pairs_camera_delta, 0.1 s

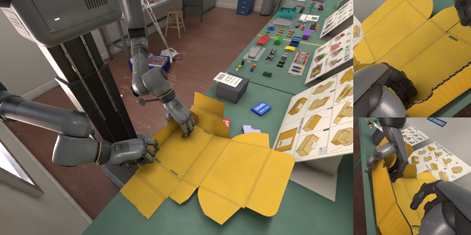R -98 138 551, 38 60 71, 89 -46 -9, 34, tips 18 11 112, 27 81 113, 6 44 75, -13 40 67. L 7 50 672, 3 67 74, -79 -44 43, 50, tips 17 -12 123, 26 -79 124, 6 -78 124, -15 -75 121. Base. Camera 1347, -6 -68 -73

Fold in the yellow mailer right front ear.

R: position x=+26 y=-1 z=-3 rotation rx=+1.6 ry=-5.0 rz=-2.4 grip=-1 thumb thumb_x=-1 thumb_y=+0 thumb_z=+1 index index_x=+0 index_y=+0 index_z=+0 middle middle_x=+0 middle_y=+0 middle_z=+0 ring ring_x=+0 ring_y=+0 ring_z=+0 | L: position x=-1 y=+5 z=+8 rotation rx=+1.3 ry=-0.8 rz=+0.8 grip=+1 thumb thumb_x=+0 thumb_y=-1 thumb_z=+0 index index_x=+0 index_y=-1 index_z=+1 middle middle_x=+0 middle_y=-2 middle_z=+0 ring ring_x=+0 ring_y=+0 ring_z=+0 | base forward=+0 left=+0 turn_left=+0.0
